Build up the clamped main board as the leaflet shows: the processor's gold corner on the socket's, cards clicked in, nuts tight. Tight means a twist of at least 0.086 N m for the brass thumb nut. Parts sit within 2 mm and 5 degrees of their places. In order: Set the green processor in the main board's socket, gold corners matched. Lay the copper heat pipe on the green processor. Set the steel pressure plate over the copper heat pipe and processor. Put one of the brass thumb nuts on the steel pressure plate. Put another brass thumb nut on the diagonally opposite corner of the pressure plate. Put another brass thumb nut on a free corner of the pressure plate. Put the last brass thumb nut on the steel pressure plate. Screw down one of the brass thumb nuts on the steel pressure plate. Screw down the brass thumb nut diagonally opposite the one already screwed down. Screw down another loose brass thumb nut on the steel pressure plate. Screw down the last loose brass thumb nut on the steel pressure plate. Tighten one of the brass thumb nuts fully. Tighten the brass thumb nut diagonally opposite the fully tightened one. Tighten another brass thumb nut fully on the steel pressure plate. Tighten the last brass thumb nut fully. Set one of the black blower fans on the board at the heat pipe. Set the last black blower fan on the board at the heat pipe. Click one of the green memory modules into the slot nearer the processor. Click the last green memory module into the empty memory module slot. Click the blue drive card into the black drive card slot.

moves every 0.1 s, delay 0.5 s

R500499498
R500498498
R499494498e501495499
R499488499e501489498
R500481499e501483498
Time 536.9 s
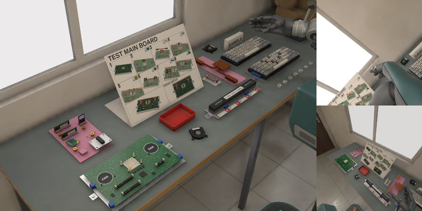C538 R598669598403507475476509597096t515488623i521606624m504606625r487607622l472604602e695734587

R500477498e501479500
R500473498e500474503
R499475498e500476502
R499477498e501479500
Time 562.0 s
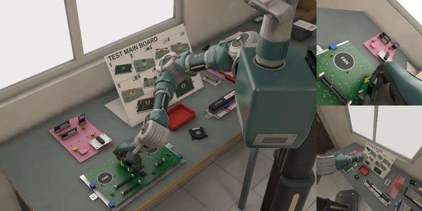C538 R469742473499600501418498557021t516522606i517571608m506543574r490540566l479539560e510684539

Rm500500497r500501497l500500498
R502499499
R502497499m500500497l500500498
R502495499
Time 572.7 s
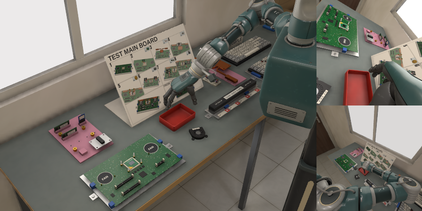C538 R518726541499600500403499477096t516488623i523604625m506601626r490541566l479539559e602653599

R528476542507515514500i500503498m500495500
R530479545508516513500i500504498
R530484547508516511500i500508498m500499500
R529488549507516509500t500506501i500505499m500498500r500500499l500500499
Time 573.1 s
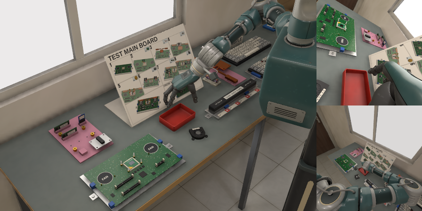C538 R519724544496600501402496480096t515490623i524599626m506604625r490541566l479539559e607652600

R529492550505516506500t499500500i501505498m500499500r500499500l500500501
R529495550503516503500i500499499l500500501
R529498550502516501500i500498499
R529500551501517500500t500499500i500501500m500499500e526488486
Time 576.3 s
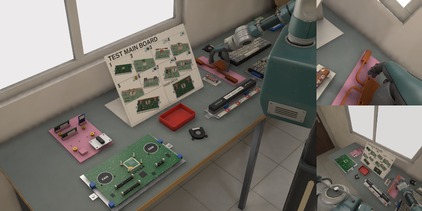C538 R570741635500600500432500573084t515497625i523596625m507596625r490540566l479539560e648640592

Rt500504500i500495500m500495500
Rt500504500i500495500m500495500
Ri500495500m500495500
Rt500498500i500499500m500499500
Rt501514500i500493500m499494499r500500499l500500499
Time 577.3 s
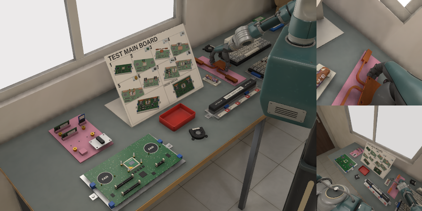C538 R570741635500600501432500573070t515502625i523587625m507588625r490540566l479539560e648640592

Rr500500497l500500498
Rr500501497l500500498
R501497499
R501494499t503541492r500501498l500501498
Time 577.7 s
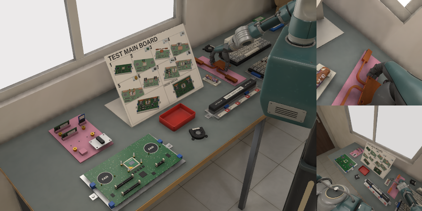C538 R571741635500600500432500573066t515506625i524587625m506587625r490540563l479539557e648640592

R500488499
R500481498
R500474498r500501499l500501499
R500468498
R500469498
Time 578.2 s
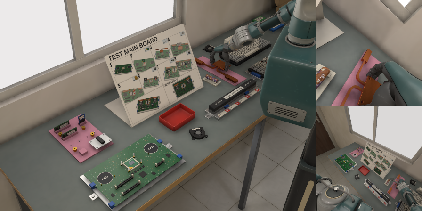C538 R571741635500600500432500573066t515506625i524586625m507587625r490540559l479540553e648640592

R500474498t504541492i498478497r500501499l500501499
R500483498
hold
hold
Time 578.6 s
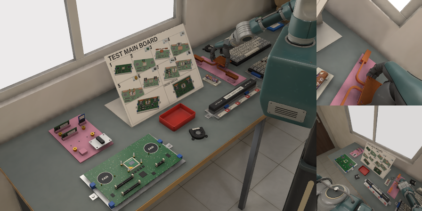C538 R571735635500600501432500573066t515506625i524586626m507587625r490541557l478541552e651637591

hold
hold
hold
hold
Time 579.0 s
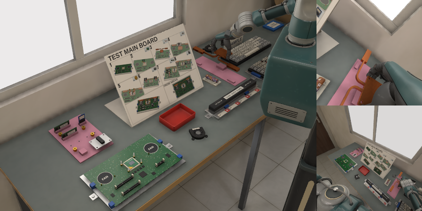C538 R571724635500600501432500574066t515506625i524586625m507586625r490542556l478542551e655634588

hold
R500490495
R500479491500498500500e509496494
R501464485500496500500e515491489
R502453478500493500500e519488485
R501448469500489500500e521485482
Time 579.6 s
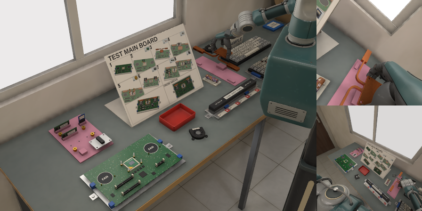C538 R571724635500600500432500574066t516506625i524586625m507586625r490542556l478542551e655634588

R501451461499485500500e522486480
R501461452499481500500
R502472446499478500500
R502489441499474500500
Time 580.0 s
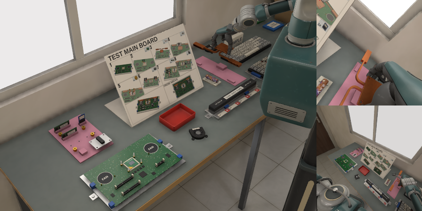C538 R571714631500600501430500571066t516506625i524586625m507586625r490542556l478542551e658632586

R501504440499471500500
R501521444499468500500
R501533451499466500500
R501541461499466500500e492513512
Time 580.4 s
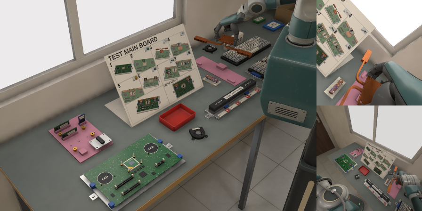C538 R571696615500600500415500553066t516506625i524586625m507586625r490542556l478542551e668626578

R500541472499469500500t502541491m499480496r499501500
R499531482499476500500
R499519489500485500500
R500508494500493500500
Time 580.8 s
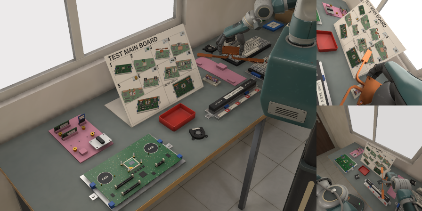C538 R572699592500600501401500513066t516506625i524586625m507586625r490542556l478542551e672622572

hold
hold
R500499499500500500500
hold
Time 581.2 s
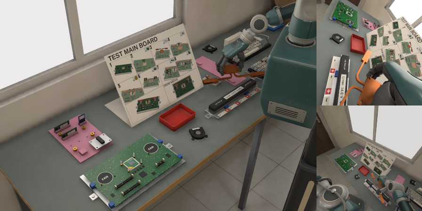C538 R572714581500600500403500474066t515506624i524586625m506586625r490543556l478542551e668627578

hold
B500501501
B503504509
B506510523
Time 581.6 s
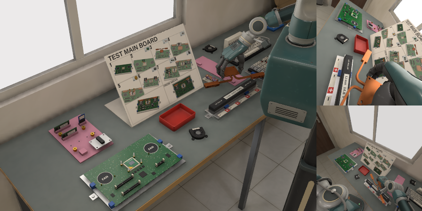C538 R573716581500600500405500470066t515506624i524586625m506586625r490543556l478542551e666628579

B511517540
B514523554
B517528564
B519531571
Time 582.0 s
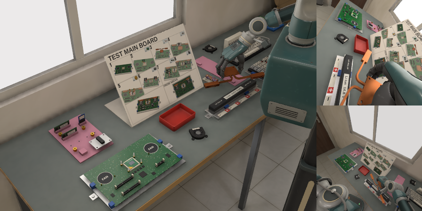C538 R572716581500600500405500470066t515506624i524586625m506586625r490543556l478542551e666628579

B519532573
B518530570
B516527563
B513523553
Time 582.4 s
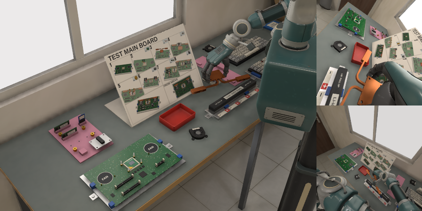C538 R552716571500600500409500459066t515505624i524586625m506586625r490543556l478542551e649628581

B510517539
Rt501541492m500480496 B506510523
hold
hold
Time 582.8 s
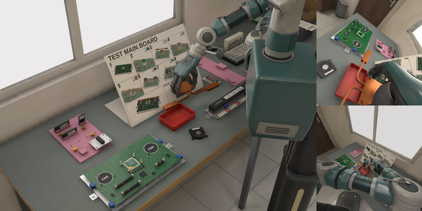C538 R519716549500600500420500441066t515506624i524586625m506586625r490543556l478542551e613628579

hold
hold
Rt504541492
hold
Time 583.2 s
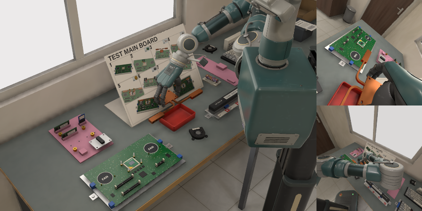C538 R506716535500600500426500433066t514506624i524586625m507586625r490543556l478542551e593628574

hold
hold
hold
R498498495500495500500t505541492i498479497
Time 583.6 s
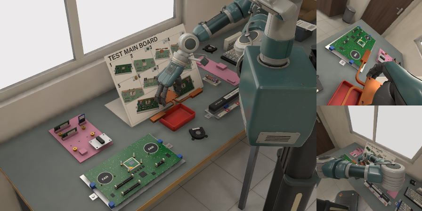C538 R507716537500600500426500433065t513506624i524586625m507586625r490543556l478542551e593628574

R495497491500488500500
R491496484500479499500
R488495479499471499500
R485495476499466499500
R484496475499464499500
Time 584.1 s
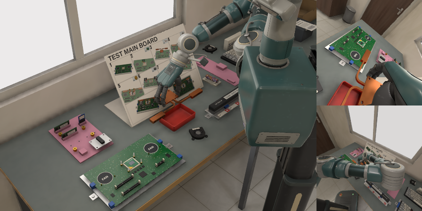C538 R507716536500600500426500433065t514506624i524586625m507586625r490543556l478542551e593628574

R484497474500464499500
R485498474500464499500
R485499474499464499500
R484499474499463499500
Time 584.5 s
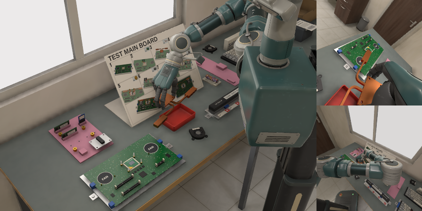C538 R503715531501600500447500415066t515505624i524586625m507586625r490543556l478542551e584633577

R485500474500463499500e442516486
R485501474501464500500e444513482
R485502475501464500500e445513477
R485502475501464499500e445512472
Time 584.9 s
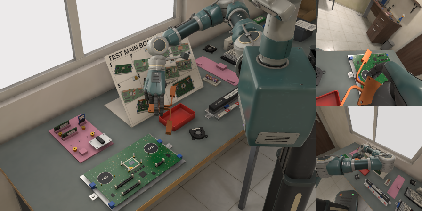C538 R496714520502600501497501400066t515505624i524586625m507586625r490543556l478542551e563642578

R486503474501464499500e448510469
R486504474501464500500e452509466
R486505474500464500500e456507464
R486506475501464500500e458505461
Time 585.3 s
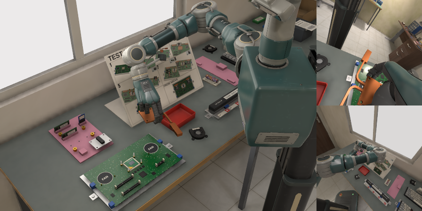C538 R489714510503600502549500413066t515505624i524586625m507586625r490543556l478542551e539649573

R486508476501463500500e462504460
R486509475501463500500e465499459
R487510475501464500500e466488457
R488511476501464500500e471485459
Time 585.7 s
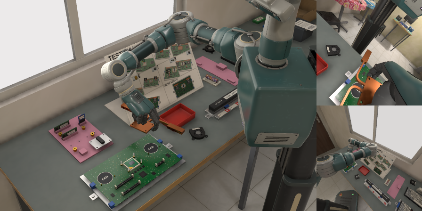C538 R483716499502600504586500449066t515505624i524586625m507586625r490543556l478542551e518653560

R489514478501464501500e475486459
R490517480501465501500e479490460
R492517485501471501500e486496469
R495517489500478500500e492504478
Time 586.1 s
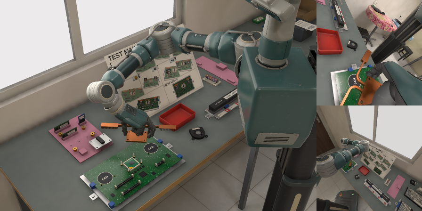C538 R477719489500600506600500501066t515505624i524586625m507586625r490543556l478542551e502655543

R498513494500487500500
R500508497500494501500
R501503498
hold
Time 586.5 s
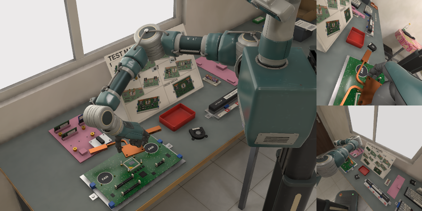C538 R471725480496600507586500551066t515505624i524586625m507586625r490543556l478542551e491649526

hold
hold
hold
hold
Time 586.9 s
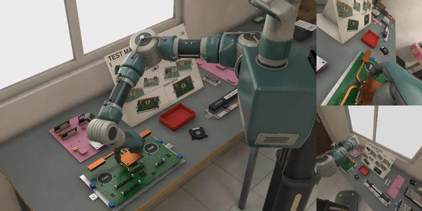C538 R469731478495600507573499568066t515505624i524586625m507586625r490543556l478542551e489651520

R501498500
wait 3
R501501499
R502504500501500500500
R502506500
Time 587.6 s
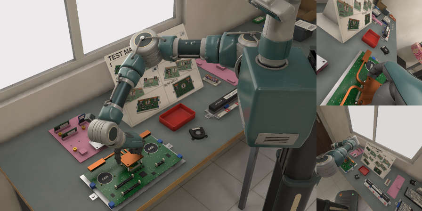C538 R469731478494600506573500568066t515505624i524586625m507586625r490543556l478542551e489651520

R502507499
R501508499
R501507499
R501506499500501501500
R501506499
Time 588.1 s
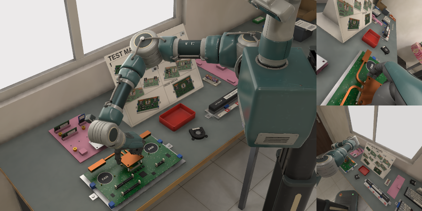C538 R469733478495600507573499568066t515505624i524586625m507586625r490543556l478542551e489651520

R501505500
R501502499
R501502499
hold
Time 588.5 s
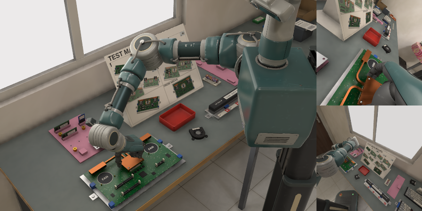C538 R469736478495600507573499568066t515505624i524586625m507586625r490543556l478542551e489654519

hold
Rt501522498i499489499m500490499
Rt500501500i500500501m500499500
Rt500499500i500501500m500501500
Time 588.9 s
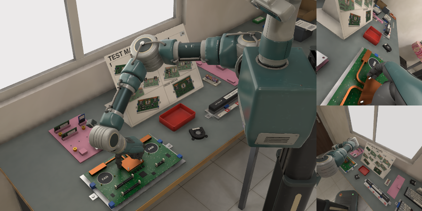C538 R469738478494600507573499568066t516505624i524586625m507586625r490543556l478542551e489655519

Rt500499500i500502500m500502500
R501502500t500499500i500502500m500503501
Rt500499500i500503500m500504501
Rt500493500i500508500m500510501r500498503l501498502
Rt500494500i500506500m500513501r500497504l500499502
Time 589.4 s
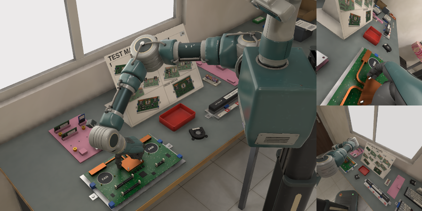C538 R469738478494600507573499568067t516504624i524586625m507586624r490543556l478542551e489655519

Rt500498500m499514501r500498507l500499504
Rm499513501l500499503
R502500500r500500504l501498505
R502497499t500501500l501499504
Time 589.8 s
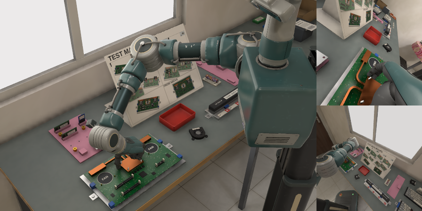C538 R469738478494600507573500568072t515501624i524590626m507587624r490543556l478542551e489655519

R502489499r500500502l501499503
R501478499m500496500
R501475499m500492500l500500501
R501479499m500492500r500500501e499486503
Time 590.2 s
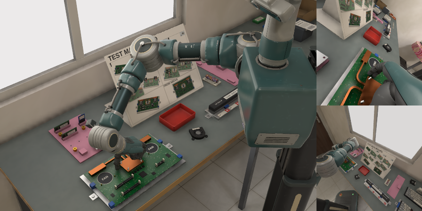C538 R469738478494600507573499568085t515497624i524595626m506599625r490540563l478540555e489655519

R501486499
hold
R501498499
hold
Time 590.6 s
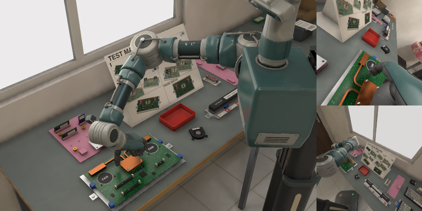C538 R469732478494600507573500568085t515498624i524595626m506602625r490540565l479539559e489653520

hold
Rm500499500
Rt500498500i498503500m499486498
Rt500494500i495507499m499461482
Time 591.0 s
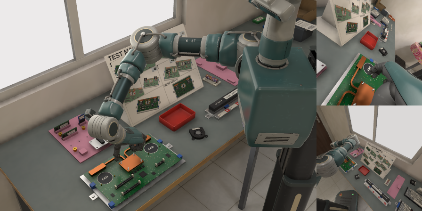C538 R469727478494600507573500568082t515498624i524595626m506595625r490540566l478539559e489648521

Rt500491499i493509498m500455463
Rt500492499i494507498m501466458
Ri496504499m501486471
hold
Rm500499494
Rm500500496
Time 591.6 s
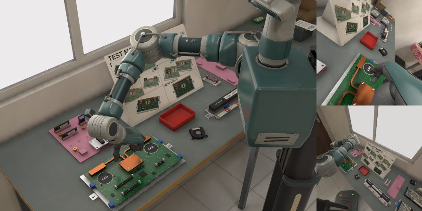C538 R469727478494600507573500568074t515494624i520600625m505566615r490540566l478539559e489648521

R500499499500502500500t500505502i500495502
R499499499500507501500t500511502i500489502
R496498499499516501500t500511501i500489501
R494497500497525502500t500512500i500488500
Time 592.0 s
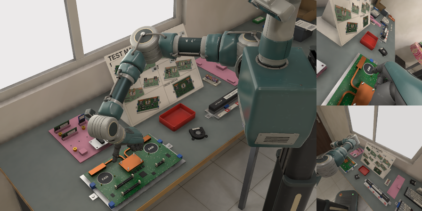C538 R469727478494600507573500568072t515488623i515606624m506543578r490540566l478539559e489648521

R492496500497532503500t500509500i500489500
R492495501497536503500t500510500i500488500e507503516
R491495502496537502500t500503500i500497500m500500499e508502518
R491496503496537502500t500516499i501486499m500500497r500500498l501500499e510503520
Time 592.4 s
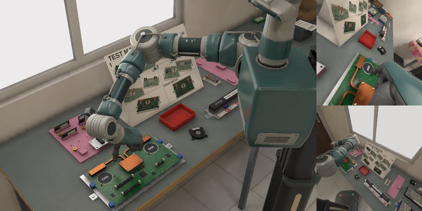C538 R469727478494600507578500563060t515495625i515597626m506544575r490540566l478539559e489649521

R491497504496536502500t500502500i500497500m501500500r501500500l501500500e512503522
R492497505496536503500t500503500m500500501e514502525
R492497506495537502500r500500501e517504527
R493497506495537502500e518504527
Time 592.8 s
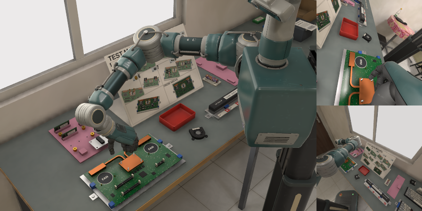C538 R465725478493600505598506520041t515508625i515583626m506544575r490540566l478539559e491650526

R492497506495537502500e520503527
R493498506495536502500e521501527
R493498507495536501500
R494499508495536501500
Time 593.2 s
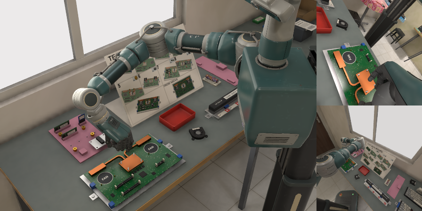C538 R461724480491600503594509467033t515513625i515579625m506543574r491540566l479539559e496651536

R494498508495537501500
R494498508495537500500
R494499508494536500500e524498520
R494499508494536500500e522493518
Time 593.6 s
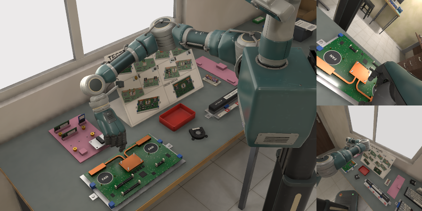C538 R457724483489599500564507423033t515514625i515580625m506544575r490540566l479539559e504652547

R494499508494537500500
R494499508494537500500
R494500507495535499500
R495499506495531499500
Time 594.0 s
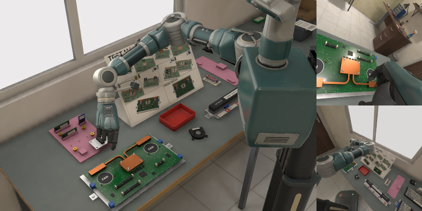C538 R454723487489599498516500401033t515514625i515580625m506544575r490540566l479539559e514653558

R496499505495528499500
R496500506495528499500e512507506
R496500506495529498500e515521505
R496500507495531498500e517529504
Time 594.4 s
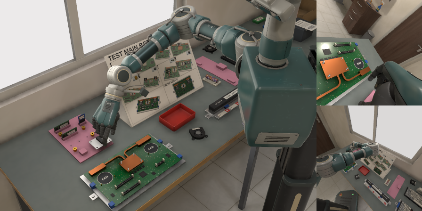C538 R451723491487599496464492407033t515514625i515580625m506544575r490540566l479539559e523650565

R495500509495534498500e514528501
R494500509495536499500
R493500509494537499500
R493500509493537498500
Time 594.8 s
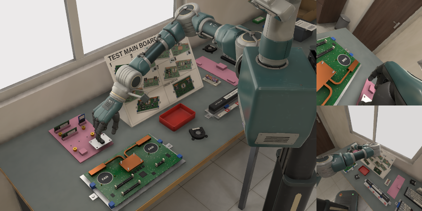C538 R449723494487599494430486430033t515514625i515580625m506544575r490540566l479539559e527648567

R494501509493537497500
R494501508493537497500
R494502508494537497500e485514486
R494503508494536496500e482512485
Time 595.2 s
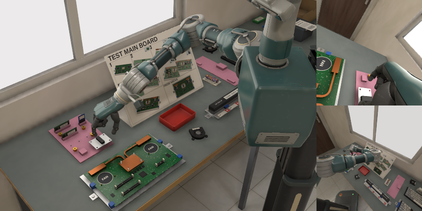C538 R447724497486599492405484473033t515514625i515580625m506544575r490540566l479539559e533659568

R495503507494535496500e482512484
R496502506494531497500
R497501504496522498500
R498501502498514498500
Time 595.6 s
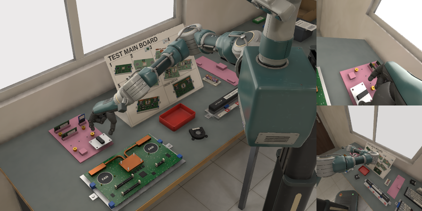C538 R444724501485598489404488526033t515514625i515580625m506544575r490540566l479539559e531667564

hold
hold
R501500499500500500500
hold
